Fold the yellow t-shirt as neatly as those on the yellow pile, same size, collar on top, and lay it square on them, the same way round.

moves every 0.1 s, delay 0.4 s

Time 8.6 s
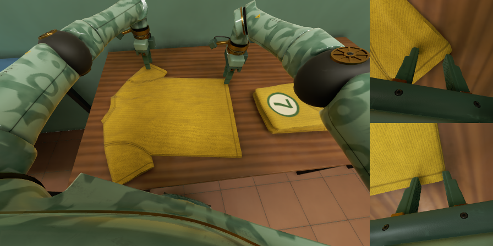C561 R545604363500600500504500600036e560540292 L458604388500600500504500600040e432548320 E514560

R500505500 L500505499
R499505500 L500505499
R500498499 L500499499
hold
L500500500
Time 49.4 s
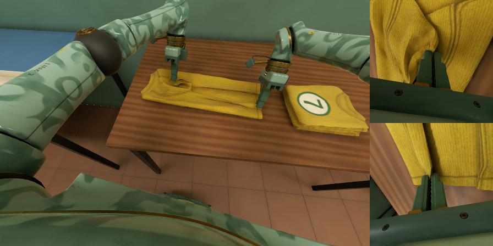C561 R571605326488588454521547586004e593536283 L489602361492594467523534591002e451547320 E514560

R500498500506500498504 L500500503505500499505
R500498500506500498500 L500499503504500498500
R500499500506500498500 L501500503504500498500
R500500501508500498500 L501501504505500499500
R500501501511500498500 L501501504505500499500
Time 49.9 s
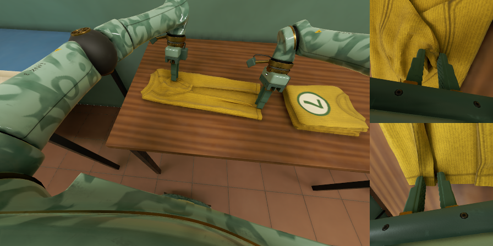C561 R571605326491592463522538590021e598534280 L489602363493596474523527594021e448547320 E514560

R500501500512500497500 L501500504505500499500
R501501500512500497500 L501500504505500499500
R500501500512500497500 L501501504505500499500
R500502501512500497500 L501501504504500499500
R501501503508500498500 L502500505504500499500
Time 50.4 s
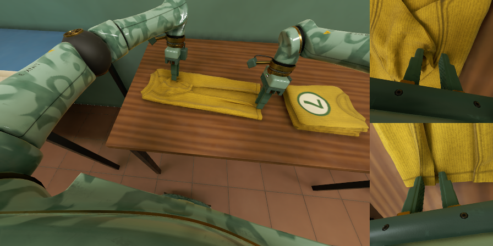C561 R571605327494596474523526594025e604533276 L490603365495598482524519595026e444547321 E514560

R502500506 L502500507503500499500
R502500508501500500500 L502500508503500499500
R502500508501500500500 L502500508503500499500
R502499507 L503499508503501499500
R502499508501500500500 L503499508503500499500
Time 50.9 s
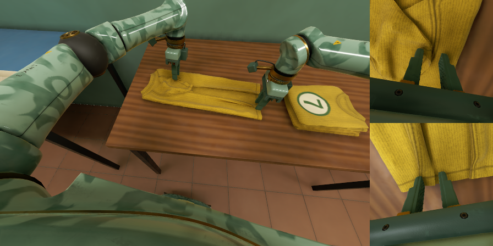C561 R571606328499600496524504597025e610532271 L490603367497599490524511596026e442548321 E514560

R501500508 L503499508503500499500
R501500508501500500500 L502500508503500499500
R502499508502500499500 L502500508503500500500
R503498508 L502499508503500500500
R502495506 L503494507
